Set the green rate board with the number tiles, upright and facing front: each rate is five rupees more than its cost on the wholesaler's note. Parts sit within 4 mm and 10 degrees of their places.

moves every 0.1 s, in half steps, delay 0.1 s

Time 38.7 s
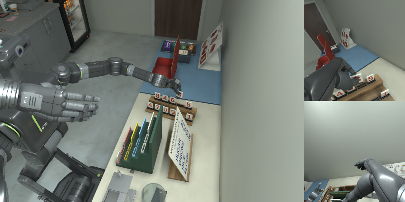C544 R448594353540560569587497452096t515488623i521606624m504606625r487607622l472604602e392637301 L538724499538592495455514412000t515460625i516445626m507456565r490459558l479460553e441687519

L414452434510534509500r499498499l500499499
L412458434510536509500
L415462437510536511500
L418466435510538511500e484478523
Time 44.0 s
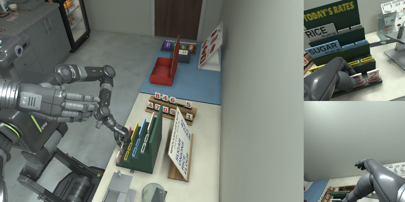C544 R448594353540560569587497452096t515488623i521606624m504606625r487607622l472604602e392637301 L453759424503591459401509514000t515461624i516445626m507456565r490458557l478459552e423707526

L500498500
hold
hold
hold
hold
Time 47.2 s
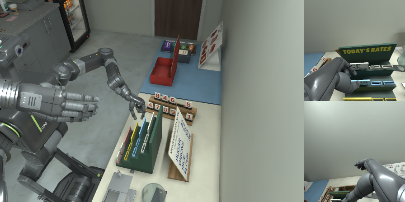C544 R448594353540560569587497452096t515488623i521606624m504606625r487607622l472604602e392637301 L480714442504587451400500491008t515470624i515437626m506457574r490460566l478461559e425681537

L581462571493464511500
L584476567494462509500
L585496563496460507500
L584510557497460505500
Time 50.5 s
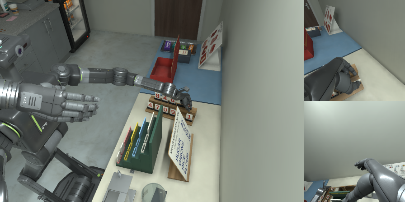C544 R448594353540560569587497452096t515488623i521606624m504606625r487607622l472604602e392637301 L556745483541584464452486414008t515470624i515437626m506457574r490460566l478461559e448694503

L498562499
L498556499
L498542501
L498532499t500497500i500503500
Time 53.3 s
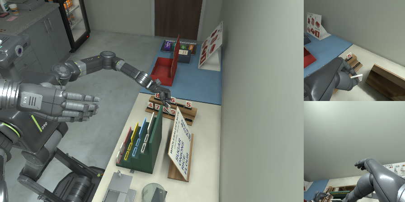C544 R448594353540560569587497452096t515488623i521606624m504606625r487607622l472604602e392637301 L517725473524583451422487439000t515461625i516446626m506456565r490458557l478459552e428685533

L416448474498542499500
L414448474497542497500
L411450471497542497500
L410458464499540496500
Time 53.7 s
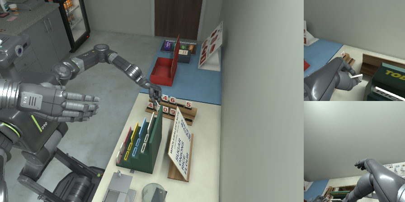C544 R448594353540560569587497452096t515488623i521606624m504606625r487607622l472604602e392637301 L501716467512583445408488462000t515461625i516446626m506456565r490458557l478459552e419677541

L413472453499538496500
L421490436500536494500
L430506418500534494500
L438518403500532494500e532526479
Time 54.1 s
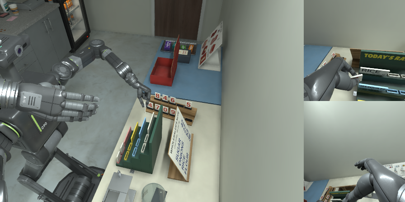C544 R448594354540560569587497452096t515488623i521606624m504606625r487607622l472604602e392637301 L484712458501583444401491486000t515461625i516446626m506456564r490458557l478459552e412672545

L446526397500530494500e545538470
L451530394502528492500e553548464
L452534397502524492500e555558454
L453538395502520494500e558566445
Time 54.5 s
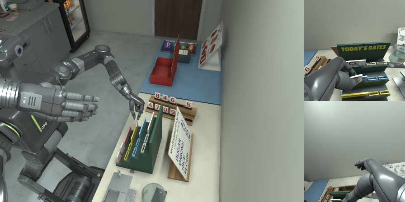C544 R448594353540560569587497452096t515488623i521606624m504606625r487607622l472604602e392637301 L473718436493583445400497507000t515461625i516446626m506456564r490458557l478459552e423682538

L454540397502516494500e556570434
L457546402502512494500e550574426
L460552409501508496500e542572426
L464558423501506498500e528566433
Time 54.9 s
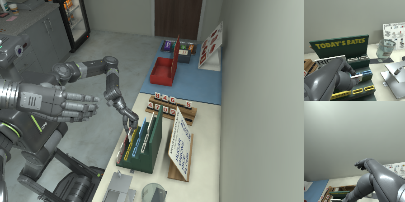C544 R448594353540560569587497451096t515488623i521606624m504606625r487607622l472604602e392637301 L466726419491584446401500516000t515461625i516446626m506456565r490458557l478459552e431692528

L474556442e516554446
L483548463
L489538479501500498500
L494526490
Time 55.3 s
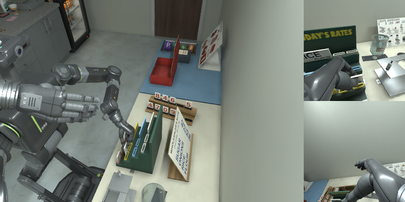C544 R448594353540560569587497452096t515488623i521606624m504606625r487607622l472604602e392637301 L461736408491584447402500517000t515461625i516446626m506456565r490458557l478459552e435703518

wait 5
L499498502
hold
hold
hold
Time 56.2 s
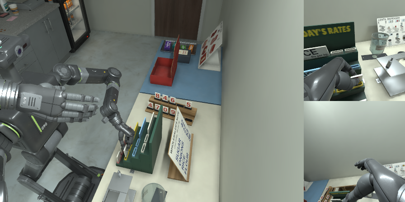C544 R448594353540560569587497452096t515488623i521606624m504606625r487607622l472604602e392637301 L461739407491584447402501517000t515461625i516446626m506456565r490458557l478459552e434705516

L499502502499500498500
L500506500498498491500
L500508500496498491500
L498508499498498493500
L499510502
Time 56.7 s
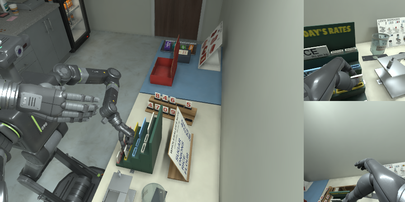C544 R448594353540560569587497452096t515488623i521606624m504606625r487607622l472604602e392637301 L461740407495584446401505517000t515461625i516446626m506456565r490458557l478459552e433707516

L498512499
L498512499
L498510499
L498498501
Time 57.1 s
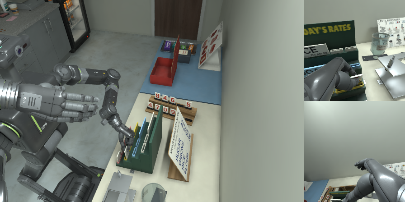C544 R448594353540560569587497452096t515488623i521606624m504606625r487607622l472604602e392637301 L462742407496584446402506516000t515461625i516446626m506456565r490458557l478459552e432708517

hold
L500496500
hold
hold
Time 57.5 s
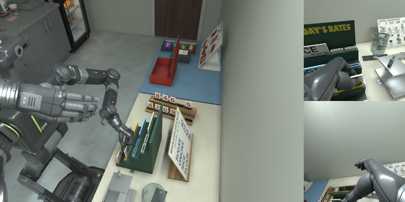C544 R448594353540560569587497452096t515488623i521606624m504606625r487607622l472604602e392637301 L462742407496584446401506516000t515462625i516446626m506456564r490458557l478459552e432708517

hold
L498490501
L498482501
hold
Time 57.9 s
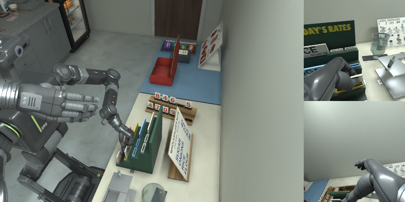C544 R448594353540560569587497452096t515488623i521606624m504606625r487607622l472604602e392637301 L462741407496584446401506516000t515462625i516446626m506456564r490458557l478459552e432708516

hold
hold
hold
L496500501499502504500
L494502500498502508500
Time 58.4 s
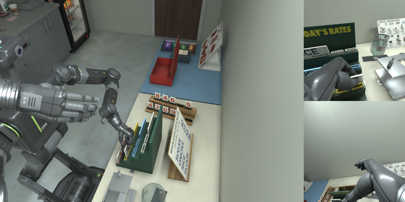C544 R448594353540560569587497452096t515488623i521606624m504606625r487607622l472604602e392637301 L462740407496584446401506516000t515462625i516446626m506456564r490458557l478459552e432707517

L496504501
L498508499
L500510500
L498510499
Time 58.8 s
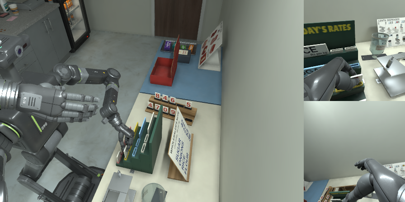C544 R448594353540560569587497452096t515488623i521606624m504606625r487607622l472604602e392637301 L461741407493583445401503517000t515462625i516446626m506456564r490458557l478459552e432707517

L498510501
L498510501
L498510501
L498510499
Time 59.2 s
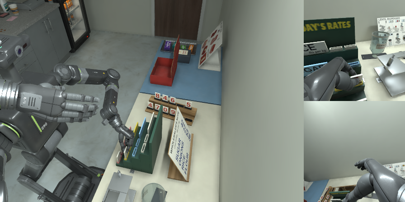C544 R448594353540560569587497452096t515488623i521606624m504606625r487607622l472604602e392637301 L461743407493583445401502517000t515462625i516446626m506456564r490458557l478459552e431708517

L498510499
L500510500
hold
L498498501
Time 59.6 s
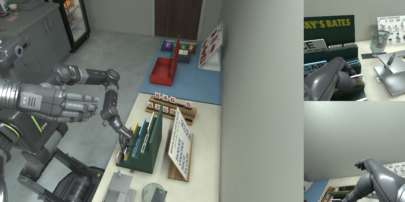C544 R448594353540560569587497452096t515488623i521606624m504606625r487607622l472604602e392637301 L461745407493583445401503517000t515462625i516446626m506456564r490458557l478459552e431709517

hold
hold
hold
hold
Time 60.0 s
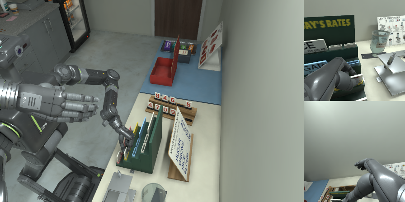C544 R448594353540560569587497452096t515488623i521606624m504606625r487607622l472604602e392637301 L461745407493583445401503517000t515462625i516446626m506456564r490458557l478459552e431709517

hold
Li501508498r500499500
Lt501496499i501504499
Lt500501500i500500499r500501500
Lt500501500i500499500r500501500
Lt500501499i499496500
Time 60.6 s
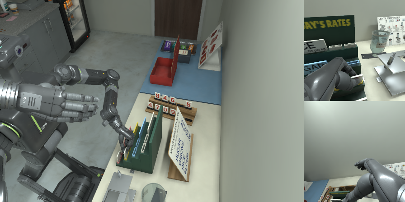C544 R448594353540560569587497452096t515488623i521606624m504606625r487607622l472604602e392637301 L461745407493583445401503517000t515464625i517447626m506456564r490458558l478459552e431709517

Li499492501
Lt500502499i499492500
Lt500507500i498486500m500501504r500500503l500501503
Lt500505500m500500503r500500504l500501504
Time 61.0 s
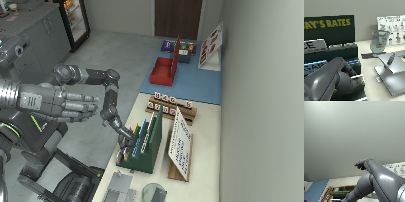C544 R448594353540560569587497452096t515488623i521606624m504606625r487607622l472604602e392637301 L461745407493583445401502517001t515465624i516444627m506456564r490459558l478459552e431709517

Li499496499m500502505r500501503l500501503
Li500501499m500502504r500500502
L500488500m500501504r500500502l501500502
L500474500i500501500r500500502l500500503
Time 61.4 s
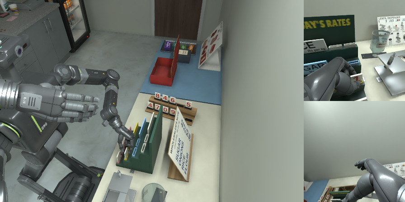C544 R448594353540560569587497452096t515488623i521606624m504606625r487607622l472604602e392637301 L461745407493583445401502517008t515470624i515436625m506458570r490459561l478460556e431709517

L502458509m500499502r500500502l500500502
L507452520502500501500r500500502l500500502
L515442539502498501500m500499502r500500502
L522436557504494501500
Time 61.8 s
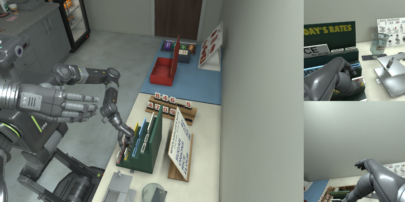C544 R448594353540560569587497452096t515488623i521606624m504606625r487607622l472604602e392637301 L461739409493583445401503517008t515470624i515436625m506457573r490459564l478461558e432706518

L530430574508488502500r500501501
L536432586514482504500
L538444592515476504500e487436544
L538456594518470503500e486442540
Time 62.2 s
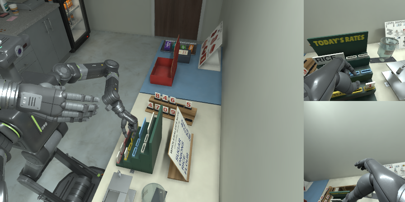C544 R448594353540560569587497452096t515488623i521606624m504606625r487607622l472604602e392637301 L467727422495586449400501510008t515470624i515437625m506457574r490460566l478461559e431695527

L538472592518466501500
L535486588518464501500
L530496582516464500500
L529502578513462497500
